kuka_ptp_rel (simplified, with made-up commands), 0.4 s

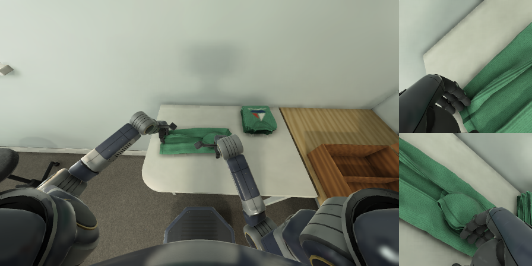R joints -36 6 11 113 -16 -89 24, 417 -87 835, -8 0 -100, 100 -6 -8, 40, tips 15 19 125, 21 74 125, 4 74 125, -13 75 122, -28 76 109. L joints 54 51 -87 98 33 -73 39, 506 187 828, -12 0 -99, -99 6 12, 39, tips 15 -20 124, 21 -74 125, 4 -74 126, -12 -75 122, -28 -77 109. Torso joints 568. Base. Head 0 54. Camera 106 1 1420, 59 0 -81, 0 -100 0

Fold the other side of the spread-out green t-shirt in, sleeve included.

R: PTP_REL {A1 -0.86, A2 -1.43, A3 -0.83, A4 1.90, A5 0.13, A6 -1.80, A7 0.95}
R: GRIP(40.1)
L: PTP_REL {A1 0.73, A2 -0.09, A3 -0.38, A4 1.38, A5 0.53, A6 -2.00, A7 0.04}
L: GRIP(39.5)
